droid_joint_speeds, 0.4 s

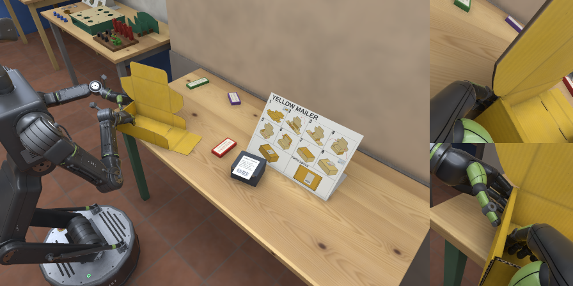R joints 23 10 -52 111 10 -74 48, 401 87 828, -4 33 -94, 95 29 7, 89, tips 15 -7 125, 22 96 126, 4 97 125, -12 98 122, -28 96 107. L joints 16 37 -21 91 93 -47 28, 493 139 857, -12 -94 -33, -97 4 23, 90, tips 11 -1 125, 21 -106 124, 4 -107 125, -12 -107 121, -31 -105 102. Torso joints 417. Base. Camera -10 -1101 1808, 48 54 -69, 75 -66 0

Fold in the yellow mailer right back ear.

[0.18, 0.20, 0.04, 0.12, 0.22, -0.24, -0.26, 0.14, 0.001, -0.002, 0.000, -0.003, -0.012, -0.001, 0.000, -0.016, 0.000, 0.000, -0.013, 0.000, 0.000, -0.014, 0.004, -0.19, 0.24, 0.25, 0.05, 0.32, -0.14, -0.19, 0.00, 0.003, 0.040, -0.008, 0.000, 0.000, 0.000, 0.000, 0.000, 0.000, 0.000, 0.000, 0.000, 0.008, 0.001, 0.002, -0.001, 0.000, 0.000, 0.000]
